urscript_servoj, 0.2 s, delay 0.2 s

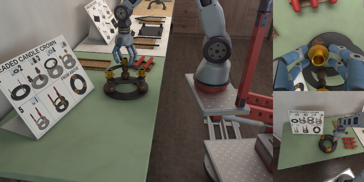R joints 18 18 122 0 40 -165, 721 -134 114, 0 0 -100, -84 54 0, 46, tips 18 -31 146, 18 31 147, -18 31 147, -18 -31 146. Torso joints 355. Base. Camera 723 1045 644, -4 -85 -52, -100 5 0
servoj([0.3097, 0.3100, 2.1298, 0.0001, 0.7012, -2.8793])
rq_move(162)
set_thumb([0.018, -0.031, 0.146])
set_index([0.018, 0.031, 0.147])
set_middle([-0.018, 0.031, 0.147])
set_ring([-0.018, -0.031, 0.146])
set_torso([0.355])
set_base([0.000, 0.000, 0.0000])

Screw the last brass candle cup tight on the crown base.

servoj([0.3096, 0.3101, 2.1297, 0.0002, 0.7014, -2.9316])
rq_move(164)
set_thumb([0.018, -0.030, 0.146])
set_index([0.018, 0.030, 0.147])
set_middle([-0.018, 0.030, 0.147])
set_ring([-0.018, -0.030, 0.146])
set_base([0.000, 0.000, -0.0003])
